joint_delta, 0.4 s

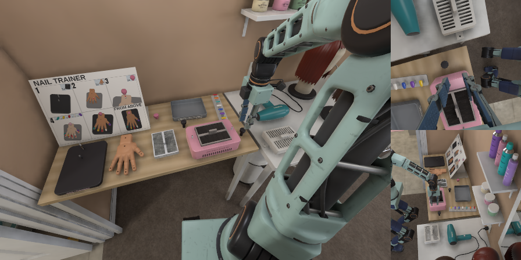R joints 38 14 28 110 -8 58 -109, 443 -100 143, 0 0 -100, -98 -22 0, 36. Torso joints 225. Base. Camera -2 131 599, 66 -3 -75, -5 -100 0

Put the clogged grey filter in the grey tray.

R410487536520503497625500 B500500500
